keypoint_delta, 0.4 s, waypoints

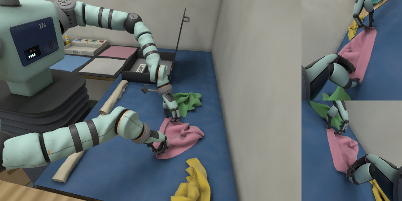R 20 506 405, 4 100 1, 96 -4 26, 0, tips 13 36 102, 17 48 104, 3 46 104. L 84 514 587, 2 100 -3, -61 3 79, 22, tips 12 -21 104, 18 -53 104, 3 -58 104. Base. Camera 527, 0 58 81, 100 0 0

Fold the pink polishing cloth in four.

R501501500t500507498i500495498m500499499 L501502499507499491494500508t501490499i500504500m500504500
